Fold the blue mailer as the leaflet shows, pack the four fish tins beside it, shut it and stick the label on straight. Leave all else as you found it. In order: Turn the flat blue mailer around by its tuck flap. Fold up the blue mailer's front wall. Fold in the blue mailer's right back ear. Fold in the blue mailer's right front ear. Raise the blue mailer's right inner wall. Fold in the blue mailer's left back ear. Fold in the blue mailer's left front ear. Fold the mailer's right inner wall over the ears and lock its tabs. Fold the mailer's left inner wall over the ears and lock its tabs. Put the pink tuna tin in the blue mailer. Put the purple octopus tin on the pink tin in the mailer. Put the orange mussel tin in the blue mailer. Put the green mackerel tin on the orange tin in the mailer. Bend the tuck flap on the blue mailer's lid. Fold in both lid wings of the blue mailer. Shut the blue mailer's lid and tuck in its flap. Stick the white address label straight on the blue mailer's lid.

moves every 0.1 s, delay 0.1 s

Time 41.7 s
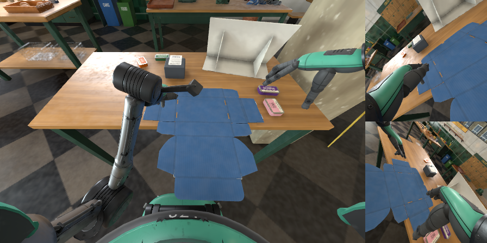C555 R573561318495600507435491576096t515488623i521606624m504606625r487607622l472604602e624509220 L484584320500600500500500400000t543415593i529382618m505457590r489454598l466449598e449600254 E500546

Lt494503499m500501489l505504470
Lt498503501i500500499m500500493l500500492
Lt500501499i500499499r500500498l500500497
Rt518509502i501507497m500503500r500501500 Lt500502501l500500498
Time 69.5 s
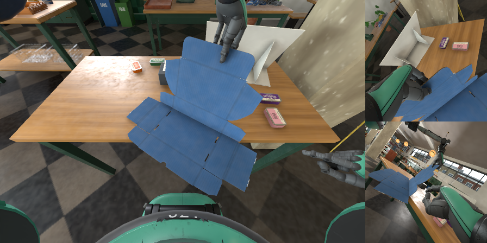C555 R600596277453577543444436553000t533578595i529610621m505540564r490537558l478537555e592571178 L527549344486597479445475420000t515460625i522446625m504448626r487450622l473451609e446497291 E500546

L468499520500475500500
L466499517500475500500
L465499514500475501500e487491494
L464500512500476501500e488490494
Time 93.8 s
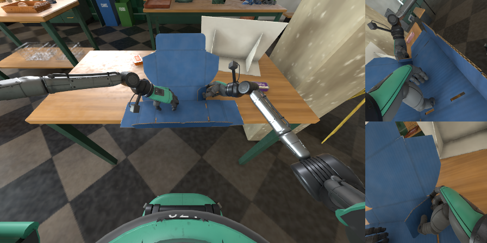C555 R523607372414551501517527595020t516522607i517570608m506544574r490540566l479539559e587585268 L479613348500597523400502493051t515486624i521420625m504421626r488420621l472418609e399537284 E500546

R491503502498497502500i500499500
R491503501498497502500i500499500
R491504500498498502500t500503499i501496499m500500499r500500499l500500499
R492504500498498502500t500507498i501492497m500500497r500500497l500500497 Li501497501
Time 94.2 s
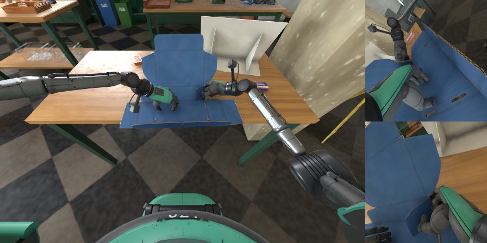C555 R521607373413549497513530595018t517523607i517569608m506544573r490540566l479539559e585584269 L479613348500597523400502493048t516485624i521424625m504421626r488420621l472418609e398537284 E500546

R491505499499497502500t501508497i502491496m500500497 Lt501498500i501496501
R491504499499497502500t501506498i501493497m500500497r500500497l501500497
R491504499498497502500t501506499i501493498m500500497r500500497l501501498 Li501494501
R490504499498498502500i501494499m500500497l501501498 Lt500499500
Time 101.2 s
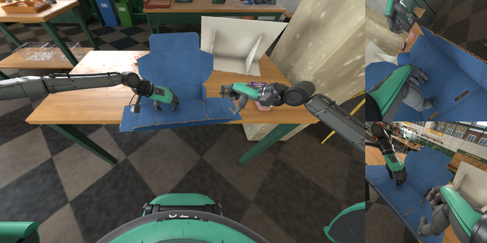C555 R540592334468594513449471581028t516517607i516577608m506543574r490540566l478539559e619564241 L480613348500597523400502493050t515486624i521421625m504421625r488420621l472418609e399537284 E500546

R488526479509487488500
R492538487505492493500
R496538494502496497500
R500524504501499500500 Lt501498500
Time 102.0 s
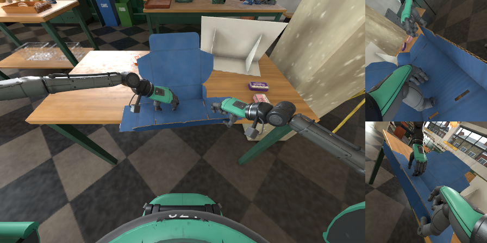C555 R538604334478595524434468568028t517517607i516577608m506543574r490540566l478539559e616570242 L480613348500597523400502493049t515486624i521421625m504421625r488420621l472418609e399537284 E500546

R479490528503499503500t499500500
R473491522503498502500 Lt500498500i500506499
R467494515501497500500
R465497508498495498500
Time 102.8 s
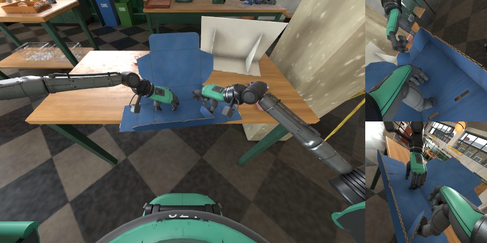C555 R516601341479596517424473560028t515517607i516577608m506543574r490540566l478539559e601579261 L479613348499597523400501493048t515485625i521422625m504421625r488420621l472418609e399536285 E500546

R482507479492487489500t501500499 Lt501499500
R485510476492487489500
R488514473493488488500t502500500 Li501503500
R491514475494491489500
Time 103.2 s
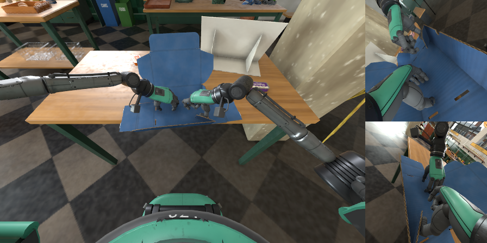C555 R510604332492600504412491546028t516518606i516577608m506543574r490540566l478539559e597578267 L479613348500597523400502493048t515485625i521423626m504421625r488420621l472418609e399537284 E500546

R495509485 Lt501500500i501502500
hold
R500501500t501499500 Li501502500
Li501501500
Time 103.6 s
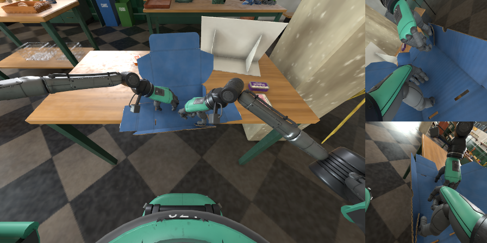C555 R509607326500600500409500541028t516517607i516577608m506543574r490540566l478539559e596578267 L479613348500597523400502493048t515485625i521422626m504421625r488420621l472418609e399537284 E500546

hold
Lt500501500
Li501500500
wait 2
Lt500502500
Rt500499500
Li501500501
Li501499501
Lt500502500
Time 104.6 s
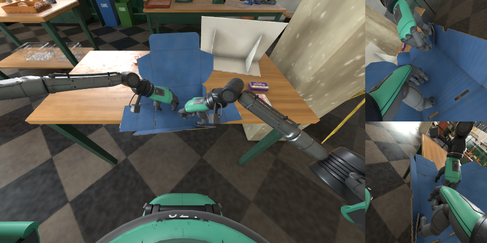C555 R509607326500600500409500541029t516517607i516577608m506543574r490540566l478539559e596578267 L479613348500597523400502493048t515485624i521422625m504421625r488420621l472418609e399537284 E500546

R500500502
R504495512502504504500 Lt500503500i501498500
R508488526505508509500
R513486532507511512500
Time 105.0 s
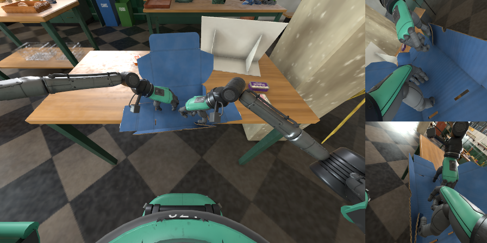C555 R510605330495600503411494546029t516516607i516577608m506543574r490540566l478539559e597578267 L479613348500597523400502493048t515485624i521422625m504421625r488420621l472418609e399537284 E500546

R514488529508513513500 Li501498501
R518490524508514512500t500501500
R521489522508514511500 Lt500504500
R527485518508513510500 Lt500503500i501497501
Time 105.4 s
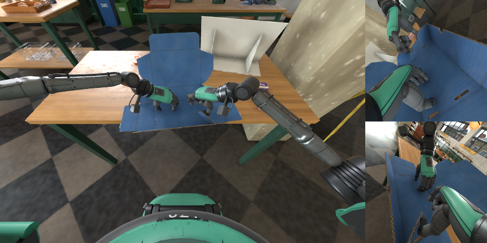C555 R515600340481597514422476558028t516517607i516577608m506543574r490540566l478539559e600578262 L479613348500597523400502493050t515486624i521422625m504421625r488420621l472418609e399537284 E500546

R533481513508513509500
R538476505506510506500
R539474497503507503500 Lt500501501
R528481495 Lt500500501i501497501
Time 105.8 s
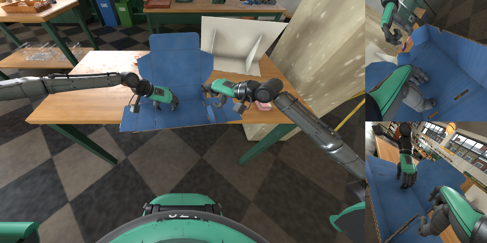C555 R531590344474593527435462566028t516517607i516577608m506543574r490540566l478539559e611573251 L479613348501597523400502493051t515488624i521422625m504421625r488420621l472418609e398537284 E500546

R512492498 Li501496501
Lt500499500
R499501502 Li501496500
hold
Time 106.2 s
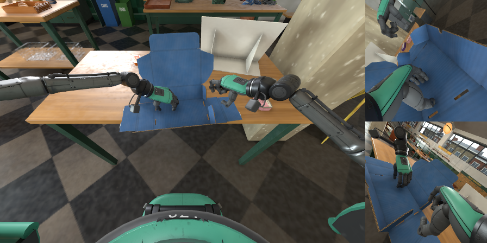C555 R534588343474593527436462567028t516517607i516577608m506543574r490540566l478539559e613571250 L479613348500597523400502493051t515487625i521421626m504421625r488420621l472418609e399537284 E500546

L499510497
L499509492t501499500
L499509487
L500509483
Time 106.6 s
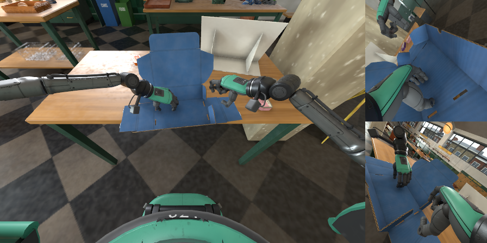C555 R534588343474593527436462567028t516517607i516577608m506543574r490540566l478539559e613571249 L479613346500597524400502493051t513486624i520420625m504421625r488420621l472418609e397536283 E500546

L500509483t503499500
Lt504499500i503499501
L499509493
Lt504500500i504500501
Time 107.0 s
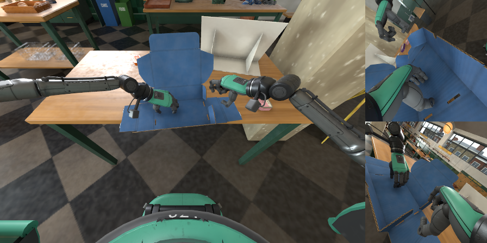C555 R534588343474593527436462567028t516517607i516577608m506543574r490540566l478539559e613571249 L479613343500597524400502493051t514486624i520418626m504421625r488420621l472418609e396535282 E500546

Lt504500500i504501500
Lt504500500
R496496500498495496500 L499509495i504502500
R490491500495489492500
R485491501493484489500 Lt504499501i504502501
R483497501492482487500 Li504503501
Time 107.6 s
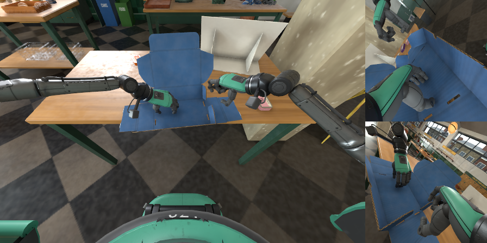C555 R531586342478595521428470562028t516517607i516577608m506543574r490540566l478539559e610570257 L479613343500597524400502493051t515486624i521419625m504421625r488420621l472418609e396535282 E500546

R482502500492481486500
R482503500491481486500 Lt504500500i503503500
R481506500491481487500 Li502503500
R480510499492481487500
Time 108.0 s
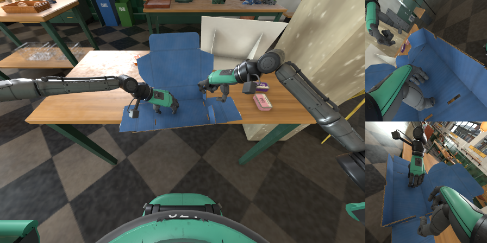C555 R525587342494600506410492543028t516517607i516577608m506543574r490540566l478539559e600568272 L479613343500597524400502493051t515486625i522419626m504421625r488420621l472418609e396535282 E500546

R478521497494485489500 Li502504500
R477533495496490493500
R481544493498495497500 Li501504500
R488549491 Lt503499500
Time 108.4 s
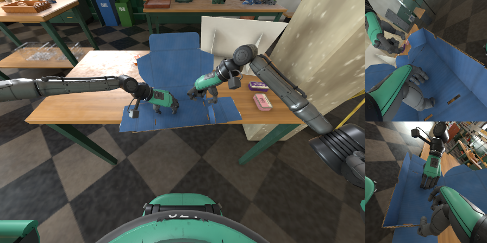C555 R517597340506600498404507525028t516517607i516577608m506543574r490540566l478539559e592570278 L480613343500597524400502493051t515486624i522419625m504421625r488420621l472418609e396535282 E500546

R496548486
R501543481500501500500 Li501505500
R503529480
R502513484 Lt504498500
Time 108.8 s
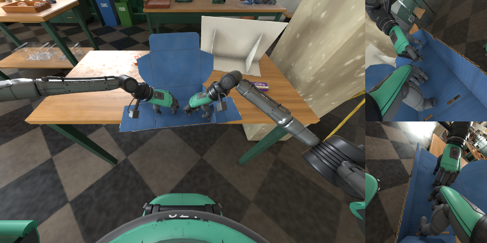C555 R515615334507600498403507525028t516517607i516577608m506543574r490540566l478539559e594576271 L480613343500597524400502493051t515486624i521420625m504421625r488420621l472418609e396535282 E500546

R501502488
R501501489 Li501505500
R502501488t501499500 Li501506500
R502501488t502498500
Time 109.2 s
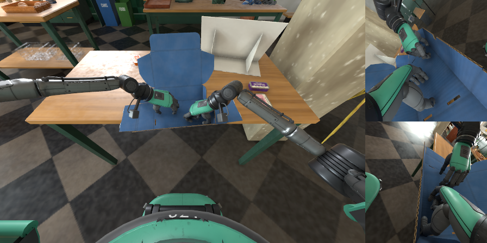C555 R516616329507600498403507525026t514519606i516577607m506543574r490540566l478539559e597577268 L480613342500597523400502493051t515486624i522420625m504421625r488420621l472418609e396535282 E500546

R502501488t503497500
R502500489t504496500
R501492501t505495501 Li499506500
R498480516t506495501
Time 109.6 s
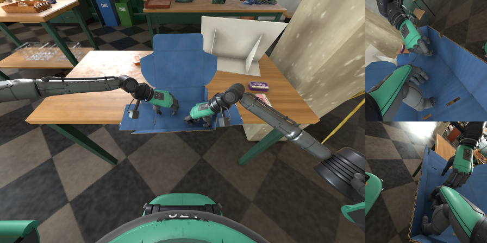C555 R517616325507600499403507525026t513519606i516577607m506543574r490540566l478539559e598576267 L480613342501597523400502494050t515485624i523420625m504421625r488420621l472418609e396536282 E500546

R497466521t504496500 Lt503499500
R498456514t499500500 Li499506500
R499452506t498501499 Li498506500
R500452504
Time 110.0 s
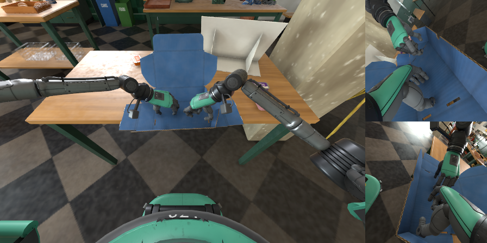C555 R516602331507600498404507525030t518515607i516577607m506543574r490540566l478539559e596572274 L480613342501597523400502494050t516485624i522420625m504421625r488420621l472418609e396536282 E500546

R500467503t499501500 Li498507500
R499485502
Lt502499500
hold
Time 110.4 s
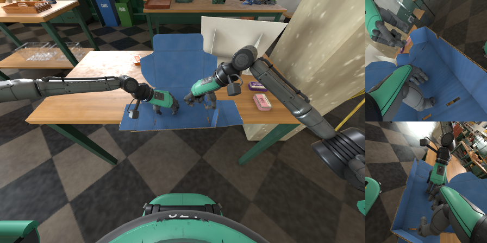C555 R516590331507600498404507525029t516517607i516577607m506543574r490540566l478539559e595569276 L480613342500597523400502494049t516485624i520421626m504421625r488420621l472418609e396536282 E500546

hold
R503502486503508506500e521502479 Lt502500501i500505500
R507502470506516513500
R511502459508520517500
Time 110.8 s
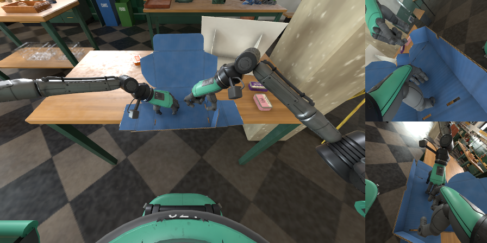C555 R517591326499600502406498535029t516517607i516577607m506543574r490540566l478539559e603570268 L480613342500597523400501494048t516484624i520422626m504421625r488420621l472418609e396535282 E500546

R510504460508519517500 Li500504499
R506516466506516514500 Lt501501500
R503529476504513511500 Lt500501500
R501541496502507506500 Li501502500
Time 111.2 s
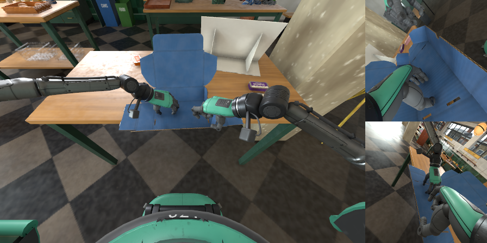C555 R519596312480597514419476554029t516517607i516577607m506543574r490540566l478539559e616567246 L480613342499597523400500493047t516484625i520423625m504421625r488420621l472418609e396535283 E500546

R500543515 Li501501500
R498526525 Lt500502500
R498503525 Lt500503500i501501500
R498490523 Li501500501
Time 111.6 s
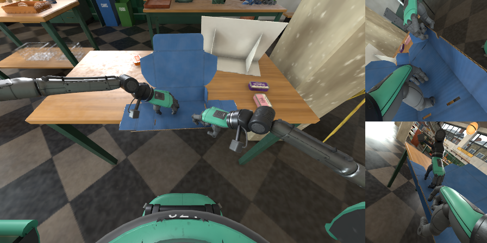C555 R519606319479597514421474555029t516517607i516577607m506543574r490540566l478539559e613572246 L480613342499597523400501493048t516484624i521423625m504421625r488420621l472418609e396535282 E500546

R500489520 Lt499503500
R506491502
R516491485 Li502499501
R529490482 Lt498503500
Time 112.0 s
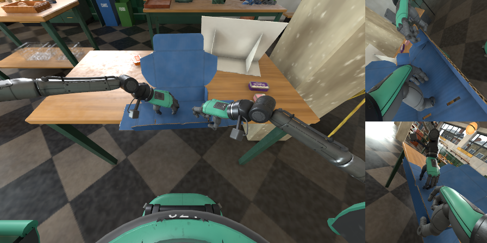C555 R521602320479597515421474555029t516517607i516577607m506543574r490540566l478539559e615570246 L480613342500597523400501493048t516485624i521423625m504421625r488420621l472418609e396535282 E500546

R538489493 Lt498503500i501498500
R543488502
R544488504 Lt500500501i501498500
R545488503 Li501498501
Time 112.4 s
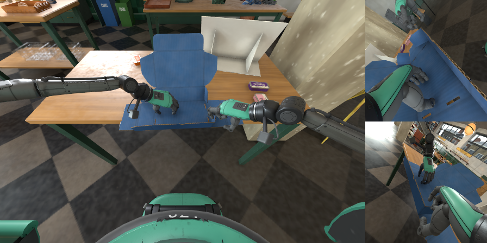C555 R537597319479597515421474555029t516517607i516577607m506543574r490540566l478539559e625551238 L480613342500597523400502493050t515487624i521422625m504421625r488420621l472418609e396535282 E500546

R542489503 Lt500499500i501497501
R527492503
hold
hold
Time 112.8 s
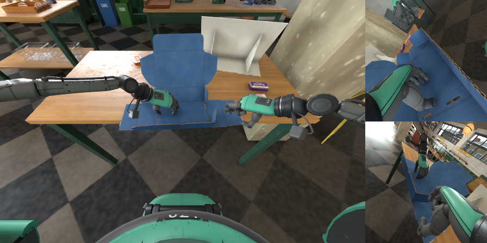C555 R549594319479597515421475555029t516517607i516577607m506543574r490540566l478539559e628534235 L480613342500597523400502493050t515486624i521422625m504421625r488420621l472418609e396535282 E500546

Li501497501
R500500501500501500500 Lt501499500
hold
R500501501 Li501496501
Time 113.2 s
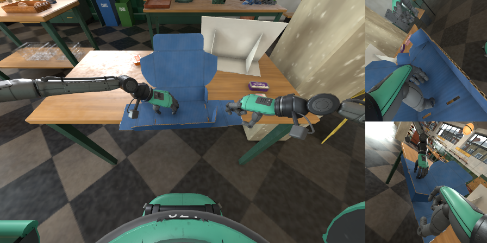C555 R549594319479597515421474556029t516517607i516577607m506543574r490540566l478539559e628534235 L480613342500597523400502493050t515486624i521422625m504421625r488420621l472418609e396536282 E500546

hold
hold
hold
R501500503500499500500 Li501495501
R502499508501498501500
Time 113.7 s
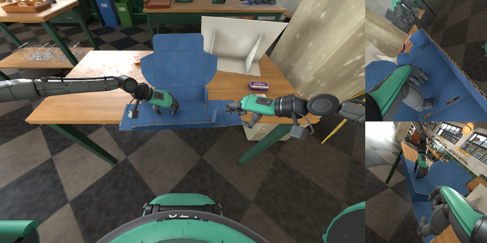C555 R549594319479597515421474556029t516517607i516577607m506543574r490540566l478539559e628534235 L480613342500597523400502493050t515486624i521422626m504421625r488420621l472418609e396536282 E500546

R505498514502496501500 Lt501499501
R510498518502495502500e496533502
R515497520503494503500e493543500 Li501495500
R521498519503493505500e490549497
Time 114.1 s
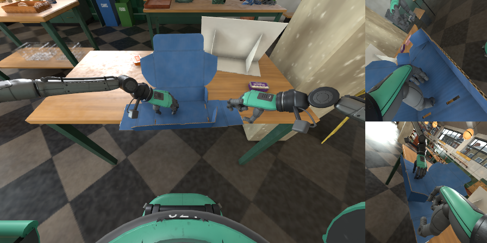C555 R552593325476596517418471550029t516517607i516577607m506543574r490540566l478539559e626546236 L479613342500597523400502493049t515485625i521421626m504421625r488420621l472418609e396536282 E500546

R526500516504493507500e486551496
R529503511504493510500e483550493 Lt501500500i501495500
R531506505504494511500e480546490
R530508499504496511500e480539490
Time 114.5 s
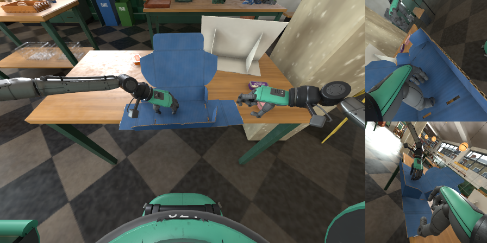C555 R563593330462591519419458540029t516517607i516577607m506543574r490540566l478539559e620566233 L479613342499597523400501493049t515485625i521421625m504421625r488420621l472418609e396535282 E500546

R526509496504497510500e482531490 Li501495501
R518509495503498508500e486522493 Lt501500499
R510505498e492511497
R504503500e497503499
